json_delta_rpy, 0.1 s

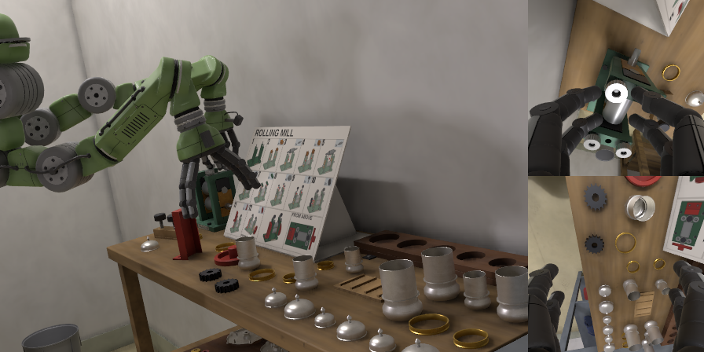R 380 -500 183, 14 -15 -98, 99 1 14, 126, tips 18 -74 147, 18 74 147, -18 74 147, -18 -74 147. L 631 -13 178, -4 10 -99, -94 -35 0, 33, tips 19 24 146, 18 -25 146, -18 -24 146, -18 24 147. Base. Camera -193 -1706 430, 48 86 -16, 84 -51 -17

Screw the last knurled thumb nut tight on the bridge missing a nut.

{"left": {"position": {"x": -0.6, "y": -0.5, "z": 0.3}, "rotation": {"roll": -0.1, "pitch": 0.0, "yaw": 1.4}, "grip": 0.20, "thumb": {"thumb_x": 0.0, "thumb_y": -3.0, "thumb_z": 0.0}, "index": {"index_x": 0.0, "index_y": 2.0, "index_z": 0.0}, "middle": {"middle_x": 0.0, "middle_y": 2.0, "middle_z": 0.0}, "ring": {"ring_x": 0.0, "ring_y": -2.0, "ring_z": 0.0}}}
